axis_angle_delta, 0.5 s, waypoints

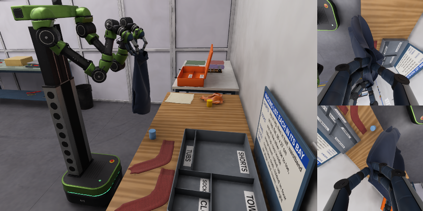R 587 -60 594, 43 7 -90, -79 51 -34, 0, tips 0 -8 146, 12 10 147, -12 6 146. L 589 57 593, 24 -38 -89, 97 0 26, 0, tips 0 11 144, 12 -7 145, -12 -4 146. Base. Camera 1041 -1376 849, -21 88 -42, 98 21 -5

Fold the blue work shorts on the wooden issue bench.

right position: 0.0 -0.1 0.0; thumb: 0.0 2.6 -1.5; index: 0.0 -2.0 -1.0; middle: 0.0 -2.0 -1.1
left position: 0.0 -0.1 0.1; thumb: 0.0 -2.1 -1.1; index: 0.0 1.6 -0.7; middle: 0.0 1.8 -1.0
base: -6.0 5.9 0.2
